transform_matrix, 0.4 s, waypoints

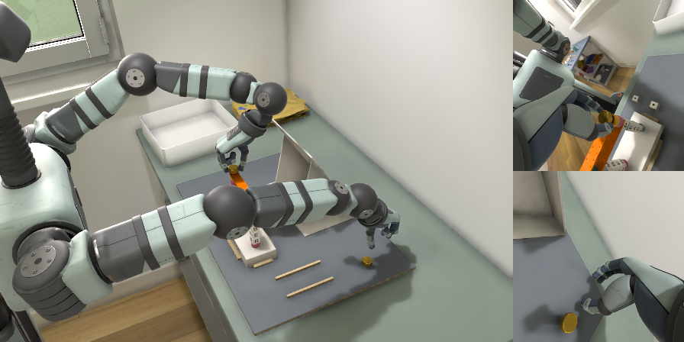R 732 -181 814, 0 0 -100, 96 29 0, 39, tips 12 13 105, 20 65 105, 5 65 105, -8 34 55. L 477 54 959, 0 0 -100, 94 -35 0, 12, tips 12 -22 105, 12 -55 106, 6 -37 58, -8 -35 51. Base. Camera 186 -862 1629, 29 76 -58, 91 -40 -7
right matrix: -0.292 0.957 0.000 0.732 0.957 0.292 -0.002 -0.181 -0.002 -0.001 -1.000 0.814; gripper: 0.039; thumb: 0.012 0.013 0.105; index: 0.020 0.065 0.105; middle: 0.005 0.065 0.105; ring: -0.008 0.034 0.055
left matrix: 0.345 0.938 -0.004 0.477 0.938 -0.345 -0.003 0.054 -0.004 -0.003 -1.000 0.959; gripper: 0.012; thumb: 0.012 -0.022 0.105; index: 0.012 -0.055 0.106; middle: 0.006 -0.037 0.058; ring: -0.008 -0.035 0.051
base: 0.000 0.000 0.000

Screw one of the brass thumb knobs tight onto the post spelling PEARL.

right matrix: -0.292 0.957 0.000 0.732 0.957 0.292 -0.002 -0.181 -0.001 -0.001 -1.000 0.814
left matrix: 0.412 0.911 -0.007 0.477 0.911 -0.413 -0.002 0.054 -0.005 -0.005 -1.000 0.959; thumb: 0.012 -0.021 0.104; index: 0.012 -0.056 0.106
